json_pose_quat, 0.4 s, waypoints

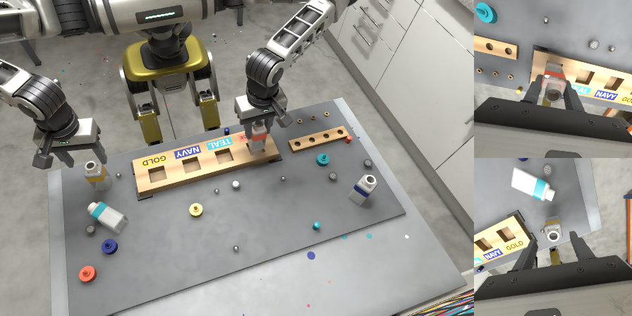R 403 -249 130, -1 0 -100, -18 -98 0, 64. L 429 161 112, 0 0 -100, 2 -100 0, 40. Base. Camera 869 -47 763, -50 18 -85, 31 95 2
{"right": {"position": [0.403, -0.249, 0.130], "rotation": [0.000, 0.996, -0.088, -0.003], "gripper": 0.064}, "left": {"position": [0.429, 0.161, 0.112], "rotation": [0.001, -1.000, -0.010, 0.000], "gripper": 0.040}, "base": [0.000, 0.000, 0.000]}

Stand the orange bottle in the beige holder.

{"right": {"position": [0.403, -0.249, 0.110], "rotation": [0.000, 0.996, -0.089, -0.004]}, "left": {"position": [0.429, 0.161, 0.090], "gripper": 0.034}}
